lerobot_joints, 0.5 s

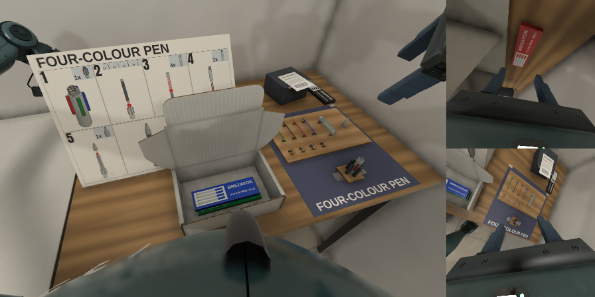R joints 112 59 -71 128 94 -102 5, 390 -219 1061, 50 0 -87, 78 -44 45, 68. L joints 77 55 -70 56 114 -79 109, 587 382 860, 24 -56 -79, 92 39 0, 59. Torso joints 276. Base. Camera 107 6 1201, 66 5 -75, 8 -100 0
{"right_j1.pos": 111.8, "right_j2.pos": 59.0, "right_j3.pos": -70.7, "right_j4.pos": 128.0, "right_j5.pos": 94.2, "right_j6.pos": -102.2, "right_j7.pos": 4.6, "right_grip.pos": 62, "left_j1.pos": 76.5, "left_j2.pos": 55.4, "left_j3.pos": -69.9, "left_j4.pos": 55.8, "left_j5.pos": 113.8, "left_j6.pos": -79.4, "left_j7.pos": 109.4, "left_grip.pos": 54, "t1.pos": 275.6, "forward.pos": 0.0, "left.pos": 0.0, "turn_left.pos": 0.0}

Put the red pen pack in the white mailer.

{"right_j1.pos": 111.7, "right_j2.pos": 59.0, "right_j3.pos": -70.7, "right_j4.pos": 128.1, "right_j5.pos": 94.2, "right_j6.pos": -102.2, "right_j7.pos": 4.6, "right_grip.pos": 62, "left_j1.pos": 71.1, "left_j2.pos": 53.4, "left_j3.pos": -68.5, "left_j4.pos": 46.5, "left_j5.pos": 115.1, "left_j6.pos": -79.9, "left_j7.pos": 97.3, "left_grip.pos": 54, "t1.pos": 275.6, "forward.pos": -0.1, "left.pos": -0.2, "turn_left.pos": 0.0}
